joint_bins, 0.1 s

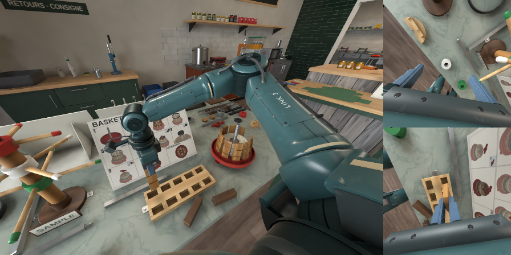R joints 111 23 -114 104 106 -71 -18, 424 -67 155, 0 0 -100, 100 3 0, 11. L joints 135 86 -117 117 -78 105 -105, 340 399 254, 0 0 -100, 68 -74 0, 110. Torso joints 403. Base. Camera 105 -45 529, 71 -42 -57, -51 -86 0

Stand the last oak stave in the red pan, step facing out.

134 143 130 133 130 118 108 0 128 128 128 128 128 128 128 255 128 128 128 128
